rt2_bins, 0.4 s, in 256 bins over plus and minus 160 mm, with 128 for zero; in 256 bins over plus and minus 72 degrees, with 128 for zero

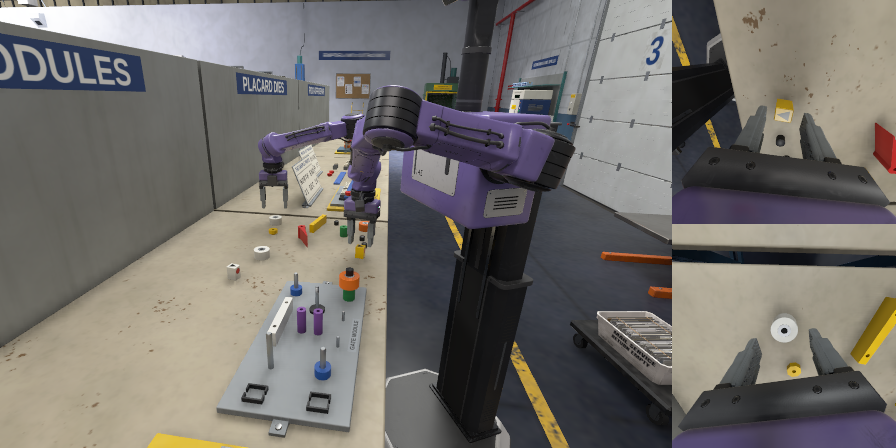R 475 -453 935, 0 0 -100, -97 24 0, 68. L 274 -106 915, 0 0 -100, 80 -61 0, 48. Base. Camera 624 744 1307, -29 -89 -35, -95 30 2

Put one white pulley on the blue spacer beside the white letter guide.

0 128 128 128 128 128 128 71 128 128 112 128 128 128 125 128 128 128
